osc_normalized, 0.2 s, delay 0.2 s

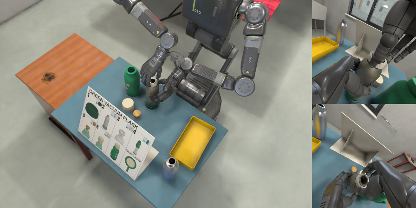R 467 -18 949, 0 0 -100, 98 -18 0, 40, tips 15 19 124, 21 74 125, 4 74 125, -12 67 122, -28 69 109. L 469 -20 859, 54 -67 -50, -78 -63 0, 59, tips 15 -10 124, 21 -83 125, 4 -85 125, -13 -84 121, -27 -81 109. Base. Camera 1032 419 1926, -42 -30 -86, -62 79 2

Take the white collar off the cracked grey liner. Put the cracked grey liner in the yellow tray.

[-0.013, -0.052, 0.100, 0.063, -0.015, 0.004, 0.48, 0.000, 0.000, 0.000, 0.000, 0.000, 0.000, 0.000, 0.000, 0.000, 0.000, 0.000, 0.000, 0.000, 0.000, 0.000, 0.000, 0.000, 0.000, 0.000, 0.000, 0.000, 0.09, 0.000, 0.000, 0.000, 0.000, 0.000, 0.000, 0.000, 0.000, 0.000, 0.000, 0.000, 0.000, 0.000, 0.000, 0.000, 0.000, 0.000, 0.000]
